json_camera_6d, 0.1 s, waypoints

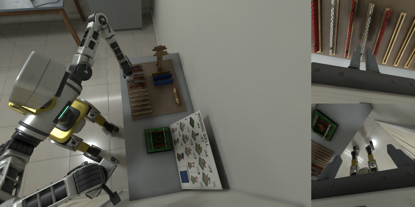R -185 281 605, -4 40 92, -50 78 -36, 110. L -181 -178 1237, 11 37 92, 19 90 -38, 13. Base. Camera 1123, 4 -40 -92
{"right": {"position": [-0.185, 0.281, 0.605], "rotation": [0.862, 0.477, -0.170, -0.504, 0.783, -0.365], "gripper": 0.110}, "left": {"position": [-0.181, -0.178, 1.237], "rotation": [0.975, -0.221, -0.032, 0.192, 0.903, -0.384], "gripper": 0.013}, "base": [0.000, 0.000, 0.000]}

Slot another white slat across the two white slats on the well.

{"right": {"position": [-0.185, 0.280, 0.605], "rotation": [0.862, 0.479, -0.164, -0.504, 0.781, -0.368], "gripper": 0.110}, "left": {"position": [-0.181, -0.173, 1.250], "rotation": [0.978, -0.207, -0.038, 0.178, 0.908, -0.380], "gripper": 0.013}, "base": [0.000, 0.000, 0.000]}
